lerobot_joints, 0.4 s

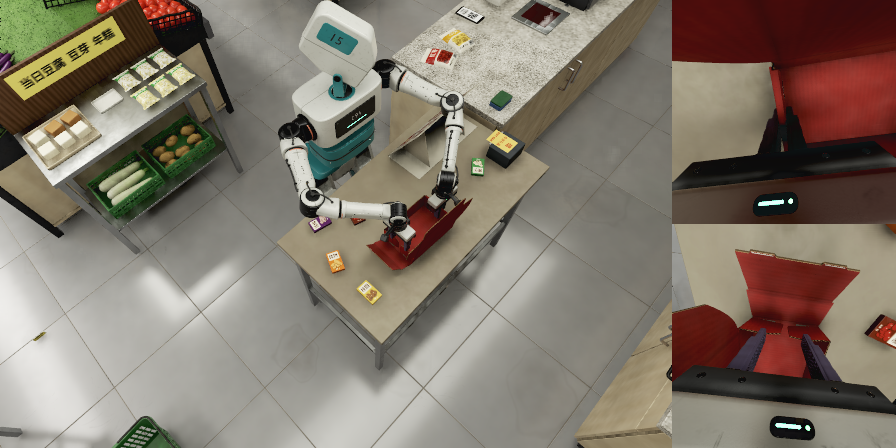R joints 92 28 -101 77 -82 76 -43, 544 -133 85, 1 10 -99, -100 -2 -1, 66. L joints 90 17 -110 71 96 -71 54, 539 103 22, 1 1 -100, 2 -100 -1, 9. Torso joints 358. Base. Camera 1043 -735 1664, -41 26 -88, 64 76 -8
{"right_j1.pos": 92.1, "right_j2.pos": 27.7, "right_j3.pos": -101.3, "right_j4.pos": 76.9, "right_j5.pos": -82.2, "right_j6.pos": 75.8, "right_j7.pos": -43.1, "right_grip.pos": 52, "left_j1.pos": 89.6, "left_j2.pos": 17.5, "left_j3.pos": -109.8, "left_j4.pos": 71.2, "left_j5.pos": 95.9, "left_j6.pos": -71.2, "left_j7.pos": 54.0, "left_grip.pos": 7, "t1.pos": 358.3, "forward.pos": 0.0, "left.pos": 0.0, "turn_left.pos": 0.0}

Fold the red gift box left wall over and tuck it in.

{"right_j1.pos": 93.9, "right_j2.pos": 28.7, "right_j3.pos": -100.3, "right_j4.pos": 77.5, "right_j5.pos": -80.9, "right_j6.pos": 78.6, "right_j7.pos": -46.7, "right_grip.pos": 54, "left_j1.pos": 88.7, "left_j2.pos": 16.8, "left_j3.pos": -110.0, "left_j4.pos": 70.1, "left_j5.pos": 95.9, "left_j6.pos": -71.0, "left_j7.pos": 53.7, "left_grip.pos": 5, "t1.pos": 356.9, "forward.pos": 0.1, "left.pos": -0.1, "turn_left.pos": 0.0}
